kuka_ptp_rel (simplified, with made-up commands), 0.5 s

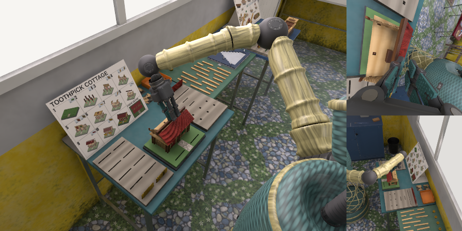R joints 122 34 57 100 -41 -97 -43, 633 -138 191, -54 -6 -84, -84 -8 54, 15. Torso joints 510. Camera 193 370 890, 45 -52 -72, -74 -68 3

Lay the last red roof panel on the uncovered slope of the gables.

PTP_REL {A1 0.45, A2 0.42, A3 -0.21, A4 -1.11, A5 -0.65, A6 -0.76, A7 -1.11}
GRIP(21.0)
